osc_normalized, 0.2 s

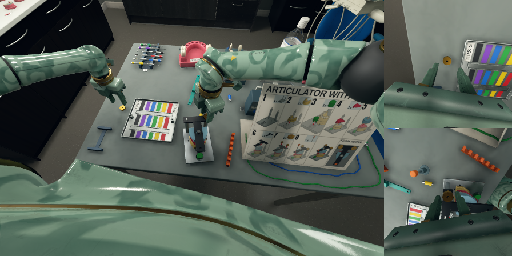R 432 50 122, -1 0 -100, -77 -64 1, 34. L 446 444 63, -1 0 -100, 1 -100 0, 46. Base. Head 15 60. Camera 102 18 593, 48 13 -87, 26 -97 0

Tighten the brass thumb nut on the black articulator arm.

[0.000, 0.000, 0.000, 0.006, 0.002, 0.014, 0.39, 0.000, 0.000, 0.000, 0.000, 0.000, 0.000, 0.17, 0.000, 0.000, 0.000, 0.000, 0.000]
